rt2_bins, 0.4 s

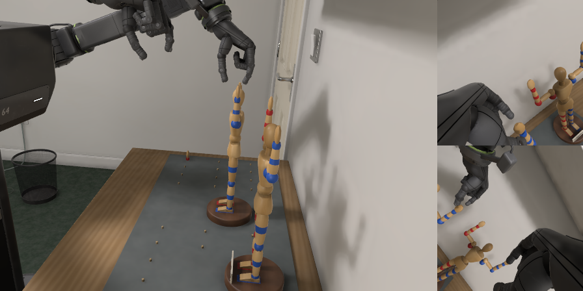R 539 -170 456, 38 -18 -91, 91 25 33, 18, tips 13 18 105, 13 61 105, 5 36 62, -9 34 55, -18 33 50. L 649 -6 389, 1 -27 -96, -100 -3 0, 18, tips 13 -18 105, 12 -60 106, 5 -37 60, -8 -34 54, -18 -34 47. Base. Camera 769 -742 538, -18 91 -38, 97 22 6

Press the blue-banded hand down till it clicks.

0 128 128 128 128 128 128 197 128 128 128 128 128 128 128 128 128 128 128 128 128 128 128 121 129 129 142 129 104 198 128 128 128 128 128 128 128 128 129 128 128 128 129 129 130 128 128 128
